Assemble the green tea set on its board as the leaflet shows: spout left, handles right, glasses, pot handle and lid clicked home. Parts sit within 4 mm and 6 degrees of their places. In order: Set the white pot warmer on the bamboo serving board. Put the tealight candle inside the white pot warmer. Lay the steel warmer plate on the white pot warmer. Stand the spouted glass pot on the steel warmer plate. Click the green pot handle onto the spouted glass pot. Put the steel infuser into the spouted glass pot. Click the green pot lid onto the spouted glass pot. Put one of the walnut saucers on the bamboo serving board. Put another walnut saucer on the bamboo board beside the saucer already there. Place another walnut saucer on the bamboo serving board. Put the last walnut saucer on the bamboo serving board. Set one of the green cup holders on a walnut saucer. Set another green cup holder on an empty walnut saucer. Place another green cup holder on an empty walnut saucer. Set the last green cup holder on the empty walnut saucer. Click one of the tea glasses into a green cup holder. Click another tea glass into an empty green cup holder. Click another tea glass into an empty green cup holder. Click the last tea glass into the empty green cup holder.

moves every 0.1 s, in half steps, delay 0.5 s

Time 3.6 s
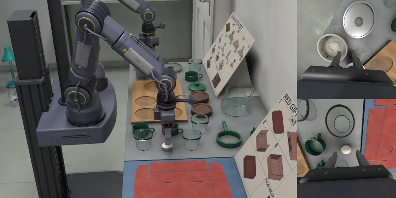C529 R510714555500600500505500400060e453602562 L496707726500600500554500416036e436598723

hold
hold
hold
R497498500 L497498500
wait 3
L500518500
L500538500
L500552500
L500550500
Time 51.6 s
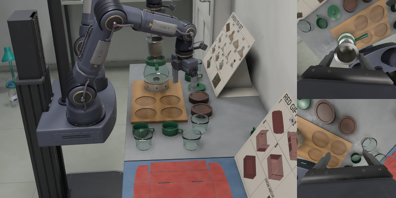C529 R530690609500600500555500416103e466603574 L503664677500600500447500415080e438597719

hold
L500516500
L501534498
L500550497
L498558499
L497562500
L497560500
L497548500
L500530500
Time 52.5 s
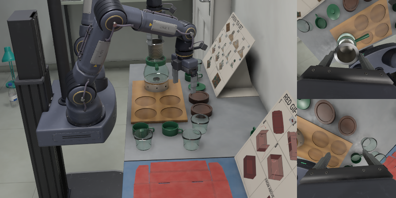C529 R530690609500600500554500416103e466603574 L503669677499600500447500415080e439598719

L498512499
L497502500
hold
hold
L497498500500500500512
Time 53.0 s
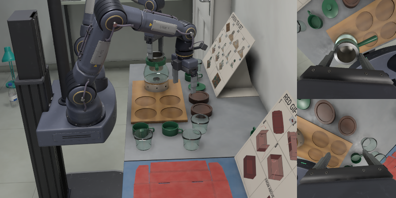C529 R530690609500600500554500416103e466603574 L503684677500600500447500415080e443598719

hold
hold
hold
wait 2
R502502501500500500505 L500496500
R513516509 L506476500
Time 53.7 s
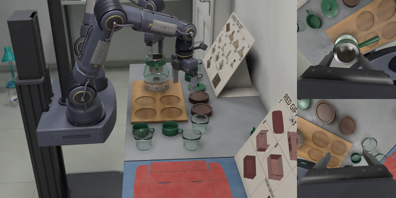C529 R530690609500600500554500416103e466603574 L503685677500600500447500415084e443598719

R531534516 L517456499501496498460
R551556526 L549458498501490498460
R565570532 L582478497500482500460
R562570532 L606508497499476502462
R550560528 L615530496500474500500
R531540516 L615544496501476498500
